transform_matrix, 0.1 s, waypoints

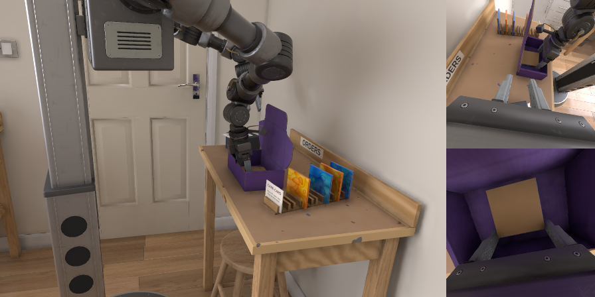R 440 35 830, 20 -3 -98, -16 -99 0, 95. L 574 239 1009, -13 -75 -65, -99 17 0, 35. Base. Camera -64 -917 1260, 38 87 -31, 92 -39 4
right matrix: 0.967 -0.163 0.196 0.440 -0.160 -0.987 -0.032 0.035 0.199 -0.001 -0.980 0.830; gripper: 0.095
left matrix: -0.111 -0.986 -0.126 0.574 -0.638 0.168 -0.751 0.239 0.762 -0.003 -0.648 1.009; gripper: 0.035
base: 0.000 0.000 0.000

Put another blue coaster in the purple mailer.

right matrix: 0.968 -0.163 0.188 0.439 -0.161 -0.987 -0.028 0.036 0.190 -0.003 -0.982 0.827; gripper: 0.106
left matrix: -0.115 -0.985 -0.130 0.573 -0.639 0.174 -0.749 0.239 0.761 -0.003 -0.649 1.010
